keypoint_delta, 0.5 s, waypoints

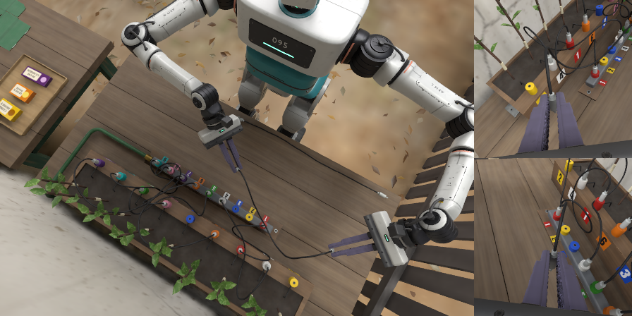R -17 868 184, 33 69 -65, -86 -7 -51, 11. L 269 803 -74, -70 67 -26, -24 13 96, 11. Base. Camera 1040, -2 97 24, 100 2 0

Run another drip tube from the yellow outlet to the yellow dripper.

R527571395505435452522439466 L446569421469437459471445483 B500500500
